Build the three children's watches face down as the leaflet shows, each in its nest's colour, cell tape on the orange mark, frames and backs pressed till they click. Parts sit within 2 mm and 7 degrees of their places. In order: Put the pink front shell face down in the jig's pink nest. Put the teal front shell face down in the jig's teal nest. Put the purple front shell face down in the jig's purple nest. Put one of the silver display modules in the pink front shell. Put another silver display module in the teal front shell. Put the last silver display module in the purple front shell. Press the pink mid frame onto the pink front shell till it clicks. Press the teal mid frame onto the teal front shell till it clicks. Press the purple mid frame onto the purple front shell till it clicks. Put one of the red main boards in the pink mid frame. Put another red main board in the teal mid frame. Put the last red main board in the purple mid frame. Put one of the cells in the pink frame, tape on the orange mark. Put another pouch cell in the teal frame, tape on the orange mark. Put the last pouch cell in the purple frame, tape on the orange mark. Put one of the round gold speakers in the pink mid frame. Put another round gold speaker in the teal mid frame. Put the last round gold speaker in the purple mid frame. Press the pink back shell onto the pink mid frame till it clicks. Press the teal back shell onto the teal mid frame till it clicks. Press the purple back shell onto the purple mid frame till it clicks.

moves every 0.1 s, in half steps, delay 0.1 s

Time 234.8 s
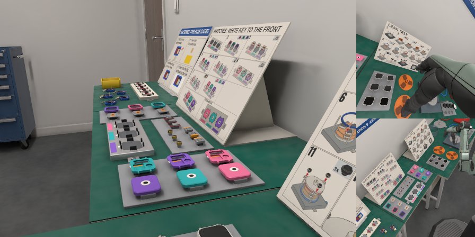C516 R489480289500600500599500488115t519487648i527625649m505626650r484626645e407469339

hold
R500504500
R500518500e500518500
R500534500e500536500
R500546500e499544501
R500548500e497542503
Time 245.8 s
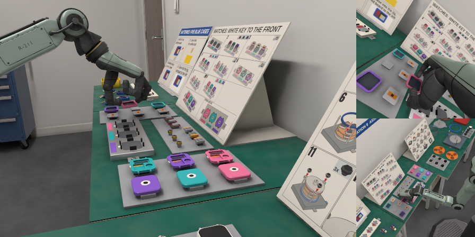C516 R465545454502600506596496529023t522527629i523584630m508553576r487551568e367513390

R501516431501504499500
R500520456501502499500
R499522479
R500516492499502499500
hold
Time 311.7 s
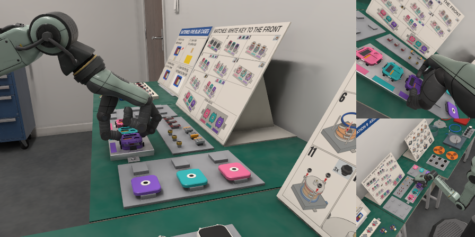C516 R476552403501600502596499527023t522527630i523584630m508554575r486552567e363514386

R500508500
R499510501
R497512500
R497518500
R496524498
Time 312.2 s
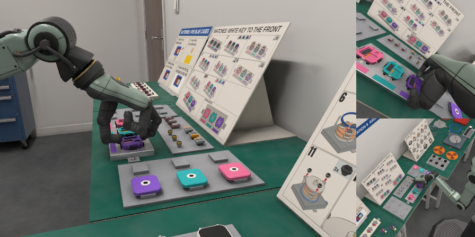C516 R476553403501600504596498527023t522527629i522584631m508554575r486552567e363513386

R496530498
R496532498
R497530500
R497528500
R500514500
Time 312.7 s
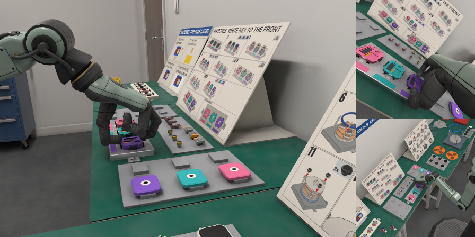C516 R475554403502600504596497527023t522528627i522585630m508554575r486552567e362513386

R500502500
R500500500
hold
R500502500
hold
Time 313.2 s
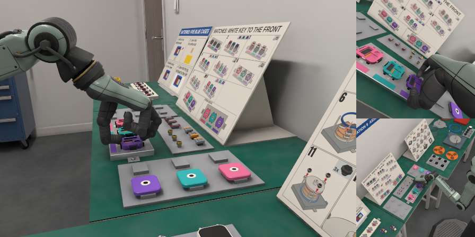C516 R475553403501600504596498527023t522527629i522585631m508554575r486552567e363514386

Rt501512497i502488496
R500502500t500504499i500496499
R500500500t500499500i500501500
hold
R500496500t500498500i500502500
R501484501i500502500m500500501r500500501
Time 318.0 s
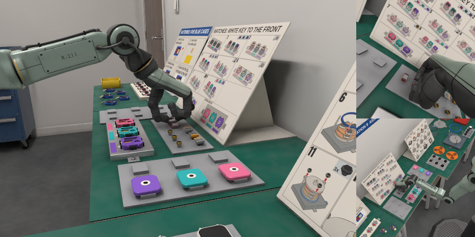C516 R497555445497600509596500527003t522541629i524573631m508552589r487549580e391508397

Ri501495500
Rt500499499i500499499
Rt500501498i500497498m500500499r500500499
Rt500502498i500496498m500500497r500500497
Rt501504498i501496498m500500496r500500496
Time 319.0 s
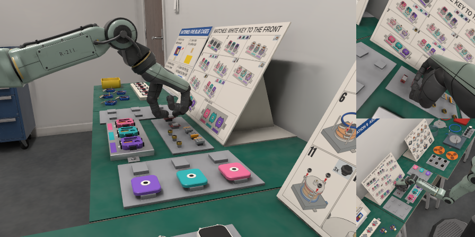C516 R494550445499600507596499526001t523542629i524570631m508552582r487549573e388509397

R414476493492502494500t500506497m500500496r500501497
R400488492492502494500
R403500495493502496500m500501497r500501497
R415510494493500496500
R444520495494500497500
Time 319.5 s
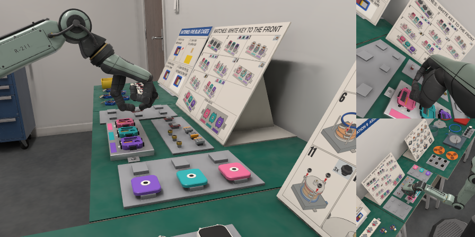C516 R469547443506600501597494525001t522542629i524570631m508553576r487550569e366513389

R469522499496500498500m500501499r500501499
R489514500
hold
hold
hold
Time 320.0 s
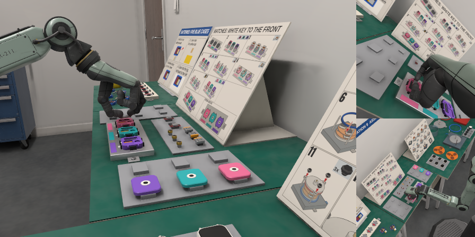C516 R465550443506600499597494525001t522542629i524570631m508554576r487551568e362514387

R497506500500502500500
R497510500
R499508501499502499500
R499506501
R497504503
R494502503
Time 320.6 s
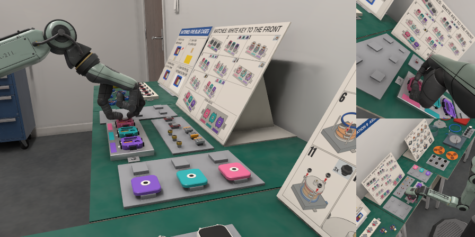C516 R465552443507600498597493523001t522542629i524570631m508554576r487551568e362514387

R494502503503500503500
R494502503505500506500
R499502501510500510500
R500502497512500513500
R500502497508500509500
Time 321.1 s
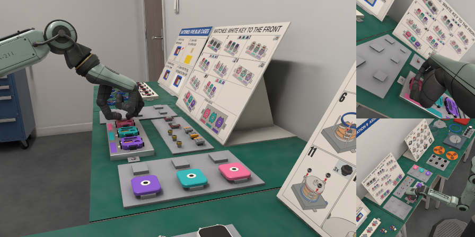C516 R464552444501600504597498523001t522542629i524571631m508554576r487551568e362514387

hold
hold
Rt501504498i500495498
R499502501t500501499i500498499
Rt500499500i500501500
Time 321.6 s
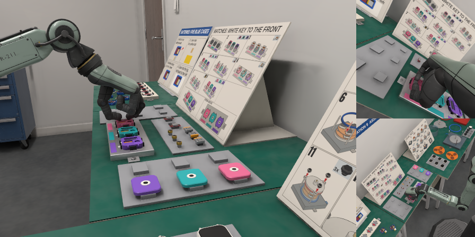C516 R464553444499600506597500523001t522542629i524571631m508554576r487551568e363514388

R499498499
R500486500t500498500i500501500
R508476503501500501500i500501500
R532474508t500497500i500503500m500499503r500499503
R558476512500498500500m500499507r500499506
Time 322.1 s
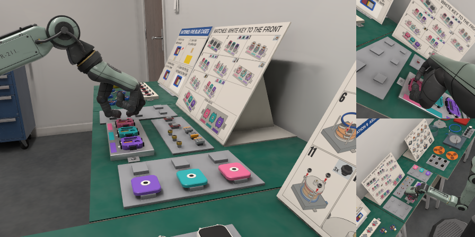C516 R465549444498600507597500523004t522540628i524572631m508554576r487551568e366513389

R577484515500498500500r500499506
R587492520503498500500m500500507r500499507
R583498518503498500500m500500507r500499506
R569502515m500500506r500499505
R549506512501498499500
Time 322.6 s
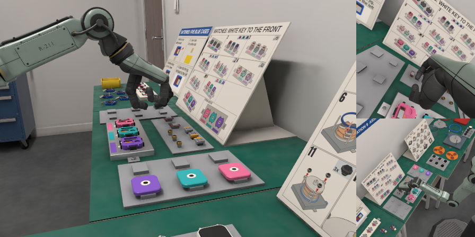C516 R486547449497600508597501525007t522538628i524575631m508553587r487549578e386510398

R534506507m500500502
R517504503
hold
hold
hold
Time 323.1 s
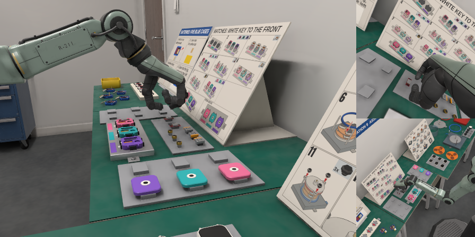C516 R493548450497600508597500526007t522538628i524575631m508553590r487549579e389509399

R503510509
R508520517
R509524519
R507522516
R503518509501500499500
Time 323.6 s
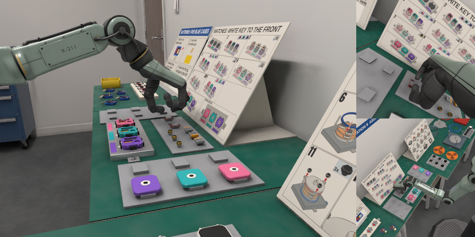C516 R494552453497600508597500526007t522538628i524575631m508553590r487549580e391508400

R500516503
R500512500
R500506500
R499504499
hold
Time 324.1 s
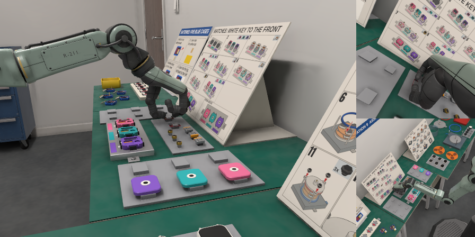C516 R494555454498600509597500526007t522538628i524575631m508553590r487549580e390508400

hold
hold
hold
Ri499499499
Rt500503500i500496500
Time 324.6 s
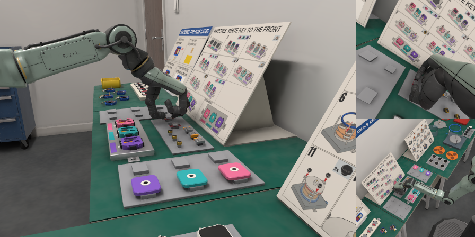C516 R494555454498600509597500526006t522538628i524575631m508553590r487549580e390508400

Rt500504500i500495500
hold
Rt500499500i500495500
Ri500499500
Rt501501499i501498499m500500499r500500499
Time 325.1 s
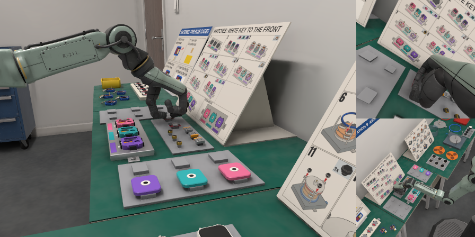C516 R494555454498600509597500526002t522540629i524569631m508553590r487549580e390508400

Rt501504498i501498498m500500496r500500497
Rt501503499r500500496
Rt500504499i500496498m500500496
Rt500505499i500495498m500500496r500500497
R500490500m500500496r500500497
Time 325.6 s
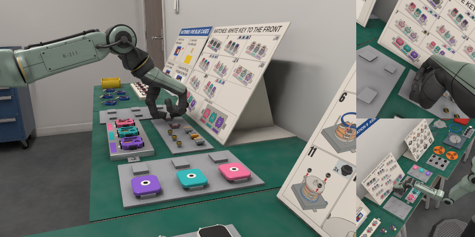C516 R494555454498600509597500526002t522540628i524569630m508553585r487549576e390508400

R499478499t501506498i501494498m500500496r500500497
R488468484503500500500t501507497i501494497m500500496r500501497
R473464465507502499500m500500496r500501497
R456470448510502499500
R444478432510502499500m500501497r500501497
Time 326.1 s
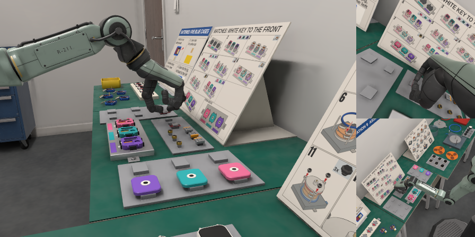C516 R490548449499599512597498525001t522540629i524569631m508553578r487550571e383510396

R437490424511502500500
R437500424511500500500
R443508430508500500500r500501499
R451512439508502500500
R466518458507502502500
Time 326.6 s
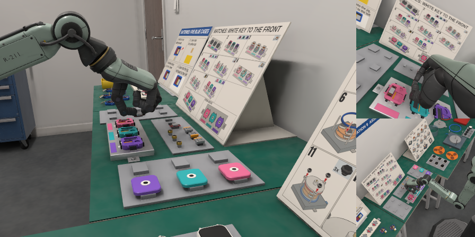C516 R474547430500598522597494524002t522540629i524569631m508554576r487551568e362514386

R481522477504500502500
R492516488
R497508497
hold
R500498500500502500500
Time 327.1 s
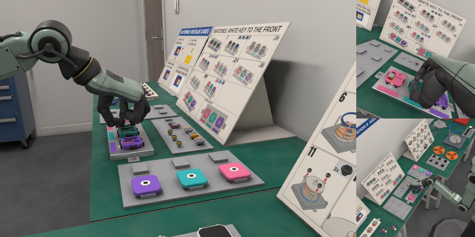C516 R470551426500597525597494523002t522540629i524569631m508554576r487552568e358514386

hold
R500500500
R500504500
R501510499
R501510499
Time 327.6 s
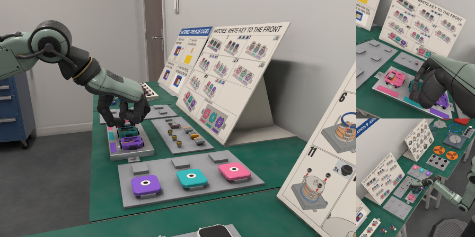C516 R470551425500597525597494522002t522540629i524569631m508554576r487552568e358514386

R500506500
R499504499
R497502494
R496502493499500501500
R495502494494500503500
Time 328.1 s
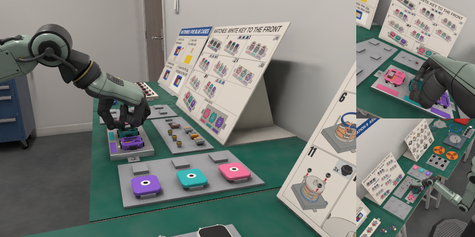C516 R470552425500597525597494522002t522541629i524569631m508554576r487552568e358514386

R497502497489500502500
R500502500483500505500
R500502500486500505500
hold
hold
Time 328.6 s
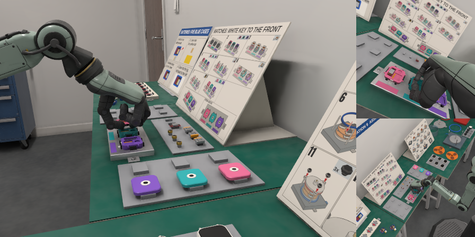C516 R470553424497599515597500523001t522541629i524570631m508554576r487552568e361514386

R499502499t500504498i501495498
Rt500501500i500499500
Rt500499500i500501500
R499500499
R501488499t500498500i500502500
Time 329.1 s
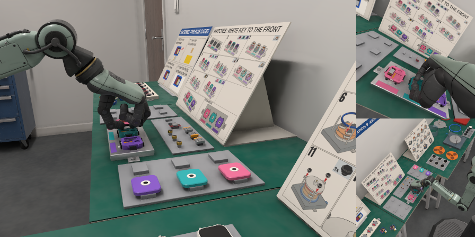C516 R469553424497599515597500523002t522541629i524571631m508554576r487552568e361514386

R507476502t500498500
R531472510497498500500t500496500i499504500m500499503r500499503
R556476519496498498500t500498500m500499508r500499506
R574484526496498498500m500498509r500499506
R584492528496496498500m500499508r500499507
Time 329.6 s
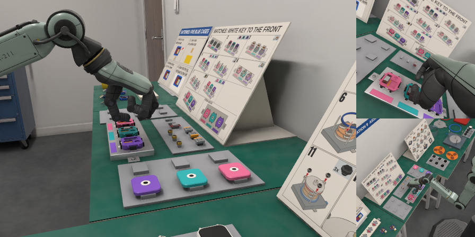C516 R478547427497599513597500524007t522538629i524575631m508553581r487550572e373513389

R580498524496498498500i500500499m500500506r500499505
R569502521496498498500r500498505
R549504517
R532506511499498499500
hold
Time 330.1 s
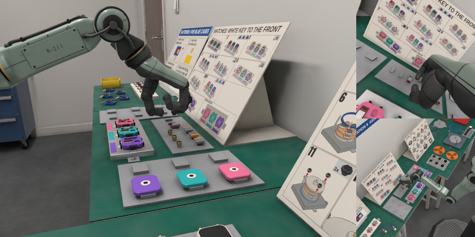C516 R496547432497600509597501526007t522538629i524575630m508552589r487548579e390509394

R504500502
hold
hold
R503512509499502499500
R506520519
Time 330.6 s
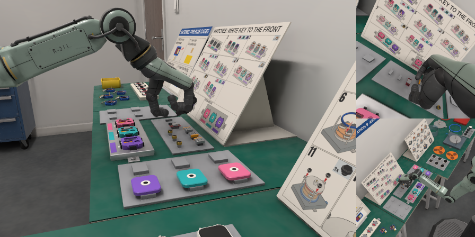C516 R498548433498600509597500526007t522538629i524575630m508552589r487548580e390509394

R506522519500502500500
R507522516
R503520509501502499500
R501516501
R500512500
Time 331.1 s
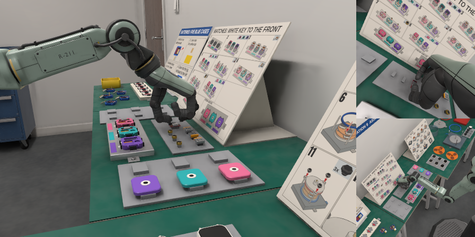C516 R499554437498600509597500524007t522538629i524575630m508552589r487548580e390509395

R500508500
hold
hold
hold
hold
Rt500502500i500497500
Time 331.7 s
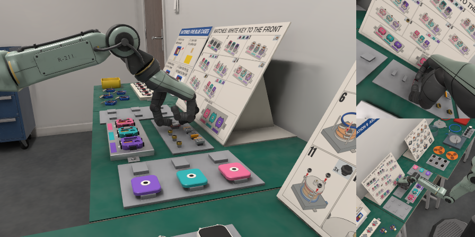C516 R499555437498600509597500524007t522538629i524575630m508552589r487548580e390509395

Rt500504500i501495500
hold
Rt500503500i501495500
Rt500502500i500495500
Rt500499499i500499499
Rt500502498i500498498m500500498r500501498
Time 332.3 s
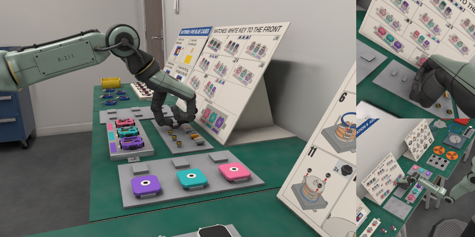C516 R499555437498600509597499524001t522541629i524570631m508552589r487548580e390509395

Rt501503497i501497497m500500496r500500496
Rt501505498i501495498
Rt501506498m500500496r500500496
R499494499m500500496r500500497
R499482499m500500496r500500497
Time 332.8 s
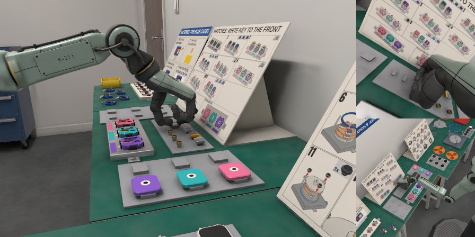C516 R499555437498600509597500524001t523541628i525569630m508552584r487548575e390509395

R492472491i501494497m500500496r500501497
R480464472504500499500m500500496r500501497
R463466452508502500500
R450476435511502500500m500501497r500501497
R443486425511500500500
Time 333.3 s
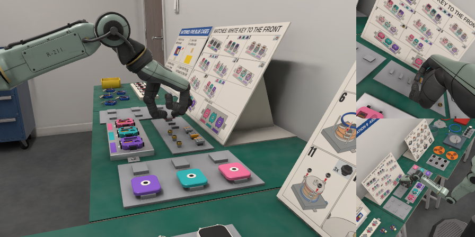C516 R493547429499599513597498523001t523541629i525569630m508553578r487549570e382511390

R440496422511500500500
R443504425510502499500m500501499r500502499
R448510433508502500500
R459516448507500502500
R476520468506500500500
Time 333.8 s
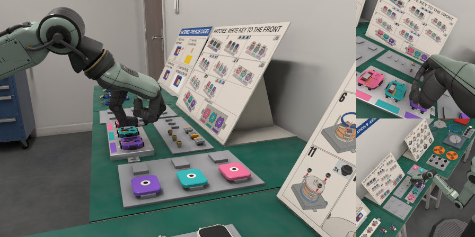C516 R478547410500597523597494522002t523541629i525569630m508554576r487552568e364513386

R489520483
R496512493501500501500
hold
hold
R499506501
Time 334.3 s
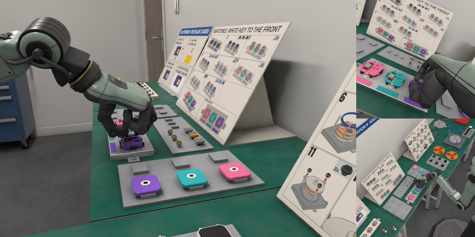C516 R475550407500597525597494522002t523541629i525569630m508554576r487552568e362514386

R500510500
R500508500
R499504499
R497504497
R497502494499500501500
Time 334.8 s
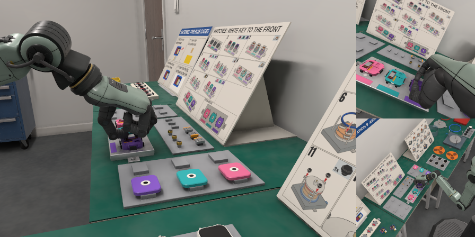C516 R475552407500597525597494522002t523541629i525569630m508554576r487552568e362514386

R497500494497500503500
R497500494493500501500
R497502497486500502500
R497504500483502505500
R499504499489502505500
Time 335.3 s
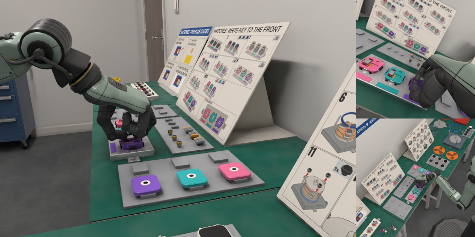C516 R475552406498598518597498522002t523541629i524570631m508554576r487552568e363514386

hold
hold
hold
Rt500503499i501497499
R497504497t500499500i500499500
Ri500501500
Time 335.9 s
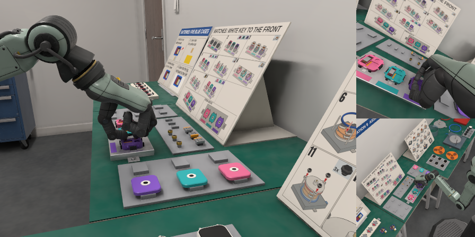C516 R475553405497599514598500522002t523541629i525570631m508554576r487552568e364514386

R499498499
R501486501499498501500t500498500i500502500
R511474506t500498500
R537472522499498499500t500495500i499506500m500499504r500498503
R562476537496496498500m500498508r500499506
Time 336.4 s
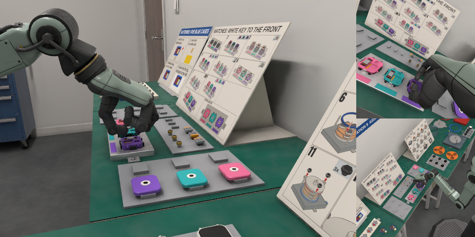C516 R478548407497599513597500523006t523538629i524573631m508554577r487552568e369513386

R582484547496496498500t499497500m500498509r500499506
R592492551496496498500m500499508r500499507
R588498550496496498500m499500506r500498505
R575502545497496497500r500498505
R554506531
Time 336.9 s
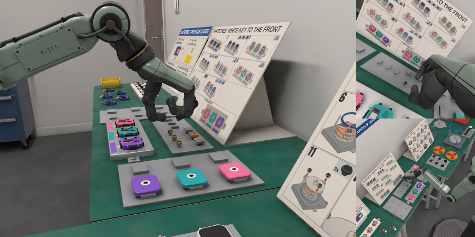C516 R501547420496600509596501527010t522535629i524577631m508552589r487549578e392508390

R535508520499498499500
R517506509
R504502502500500497500
hold
hold
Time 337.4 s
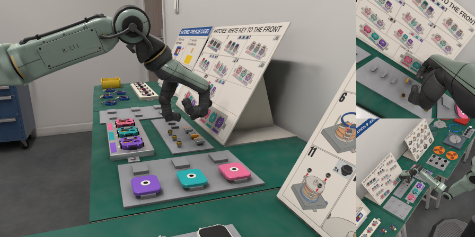C516 R506548423497600508596500528010t522535629i524577631m507552589r487548580e396507392

R504510510
R506520519
R506524519
R505522514
R503518509
